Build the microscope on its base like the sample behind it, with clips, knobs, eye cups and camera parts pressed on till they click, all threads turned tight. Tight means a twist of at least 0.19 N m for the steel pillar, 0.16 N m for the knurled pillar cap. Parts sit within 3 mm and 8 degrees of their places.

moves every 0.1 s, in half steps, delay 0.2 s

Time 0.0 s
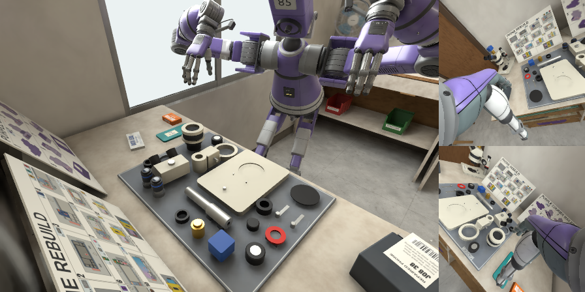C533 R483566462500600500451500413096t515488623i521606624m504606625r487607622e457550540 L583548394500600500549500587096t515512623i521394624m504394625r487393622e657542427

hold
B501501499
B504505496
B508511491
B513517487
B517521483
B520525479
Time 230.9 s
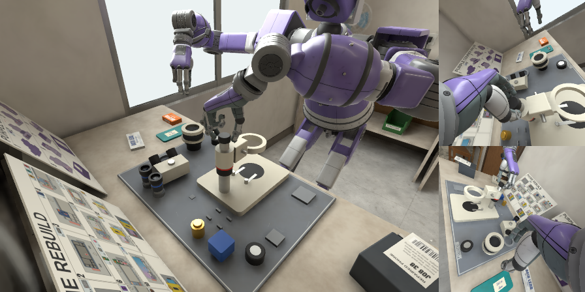C533 R470572452500600501490501401054t515513625i523582625m506581625r490540566e493551539 L501574374501600499596499472036t516479625i524428625m507428625r490459561e595536351

L499500502500400500500e483476510
L500498500500398500500
L498498499499392502500
L498500499499392502500t500494500i500503501m500505500e429474543
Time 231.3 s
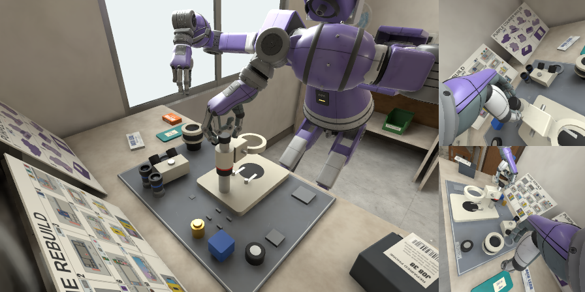C533 R470572452500600501490501401054t515513625i523582625m506581625r490540566e493552539 L501574374501600501589499545036t515479625i524428625m507427625r490460566e592530353

L498500499500388500500
L500500500499394497500t500494500i500504500m500505500
L499500502499406497500t500497499i500501499m500501499e431480561
L499500502501428498500t501490498i500504499m500503499r500500499e453464554
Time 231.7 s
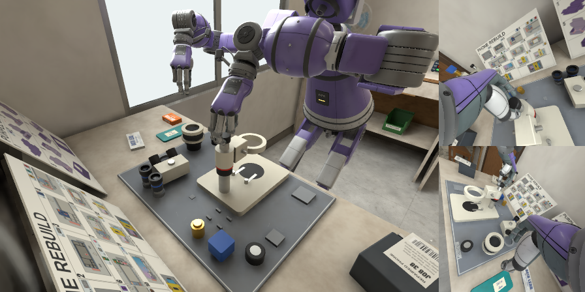C533 R470572452499600501490501401054t515513625i523582625m506581625r490540566e493552539 L501573374500600501529499596029t515476625i524431626m507432625r490460566e576526364

L500498500500462500500t502483495i499507498m499507497r500500497
Lt503480494i499509498m499510496
Lr500500497
Lt502480494i499510498m500511497r500500497
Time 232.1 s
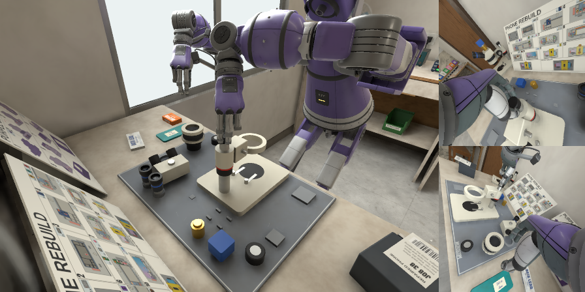C533 R470572452500600501490501401054t515513625i523582625m506581625r490540566e493552539 L501574374499600500496499600025t514473624i523433625m506432625r490460563e570522371

L500500500500512500500
L501500498500542500500r500500497
L501500498501574498500t502481494i499508497m500509496
L500500500501594498500t502483495i499507498m500508497r500499497e568500447
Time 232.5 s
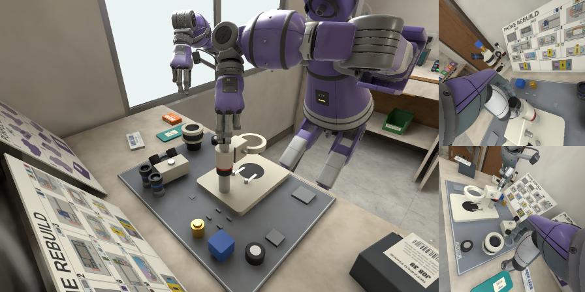C533 R470572452500600501490501401054t515513625i523582625m506581625r490540566e493551539 L501574374500600500511500599024t515473624i524434625m506433625r490460560e573522368

L500500500500608500500t501485496i499505499m500506498
L500500500502610501500t500483496i499506499m500507498e579518447
L500500500502608501500t500483495r500499499
L500500500502608501500t499484496m500507498
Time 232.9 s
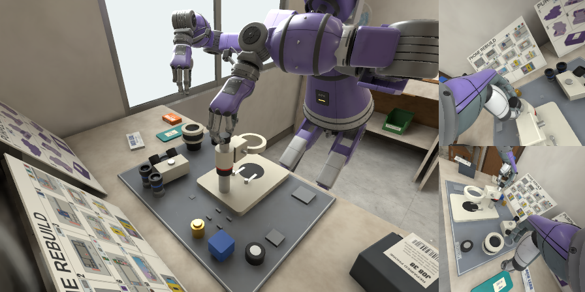C533 R470572452500600501490501401054t515513625i523582625m506581625r490540566e493552539 L501574374501600500575499566025t516473624i524434625m506433625r490459557e588524357

L500500500502602501500t499487496i499505498m500505498r500499499
L498500499502600501500t499489497r500499499e520534487
L498500499502596501500t499490498i499504499m500504498
L498500499499600502500t499487497i499505499m500506498e473552504
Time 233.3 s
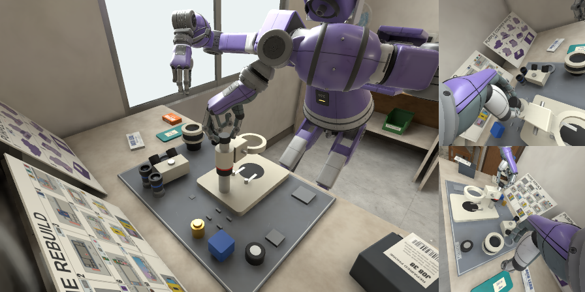C533 R470571451500600501490501401054t515513625i523582625m506581625r490540566e493552539 L501574374501600500600499494025t515473624i523434625m507433625r490457556e596531351

L498500499500600500500t500480494i499509498m499509497
L498500499501602498500
L498500499502608501500t499481495
L497500501502604501500t499491498i499504499m500504499
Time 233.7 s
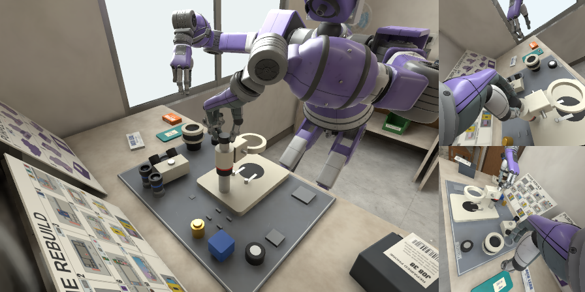C533 R470572452499600501490501401054t515513625i523582625m506581625r490540566e493551539 L501574374501600499569499428024t516473624i524434625m506434625r490457556e587540355

L497500501500588500500t500501500i499500500m501500500
L499500502499540497500t499501500i500499500m501499500
L499500502499474497500t499502500i500499500m500498500
L500500500498426499500t498501500i500498500m500497500e577508440
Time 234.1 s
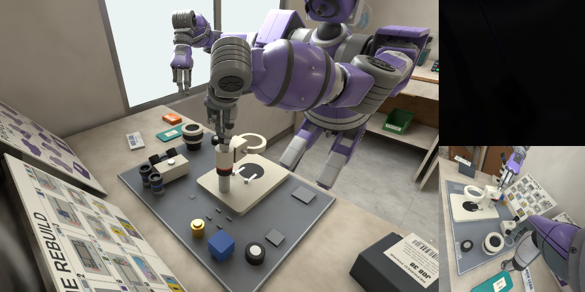C533 R470572452500600501490501401054t515513625i523582625m506581625r490540566e493551539 L501574374500600500518500402028t517475625i523432625m507433625r490457556e570540366

L503500499500400500500t499502500i500497500m500496500
L504500501502396501500t500503500i500496500
L501500503502396501500t500503500i500498500m500498500r500500501
L499498502502398501500r500501505e554468478
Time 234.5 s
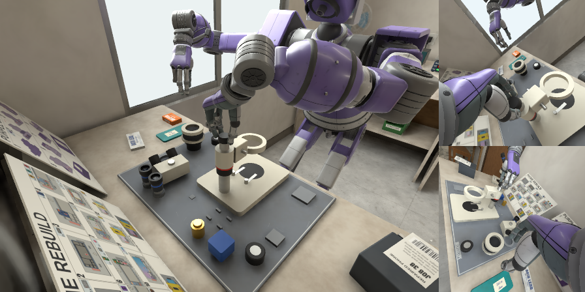C533 R470572451500600501490501401054t515513625i523582625m506581625r490540566e493552539 L501574374501600499574499433034t516477625i523429625m506429625r490457556e588541354

L499498502502402501500m500499500
L499500502500402500500r500501505
L499502502500402500500r500501505
L500500500500400500500r500501505e471462519
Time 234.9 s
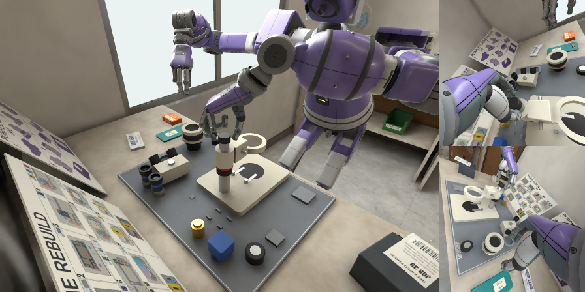C533 R470572452500600501490501401054t515513625i523582625m506581625r490540566e493551539 L501574374501600500600499501036t516479625i523428625m506428625r490458561e596533351

L500498500500396500500t499500500i500499500
L498498499499392502500t499497500i500502500m500502500r500501502e440466538
L498500499499390502500t500494500i500505500m500505500
L498500499500390500500t500494500m500505500
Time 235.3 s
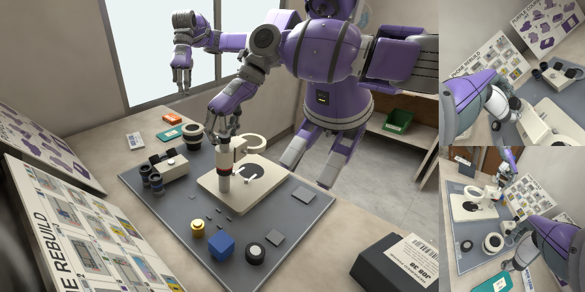C533 R470572452500600501490501401054t515513625i523582625m506581625r490540566e493551539 L501574374500600501571499571036t515479625i523428625m506428625r490459566e587526357

L500500500501400498500t500498500i501500500m500501500e423492560
L501500503499420497500t501494498i500501499m500501499r500500499e443476557
L499500502499480497500t502486496i499505499m500505498r500500497
L500500500500542500500t502479494i499509498m499509497e530490478
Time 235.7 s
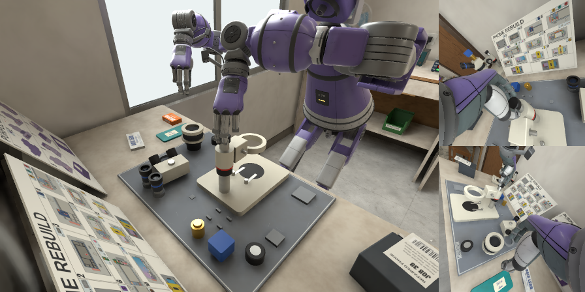C533 R470572452500600501490501401054t515513625i523582625m506581625r490540566e493552539 L501574374500600500506500600028t514475625i524431625m507431625r490460566e572522369

L501500498502584501500i499509498r500500497
L501500498501602498500t502480494i499509498m500510497r500500497
L501500498500612500500t501480494r500500497
L500500500502610501500m500509497r500500497
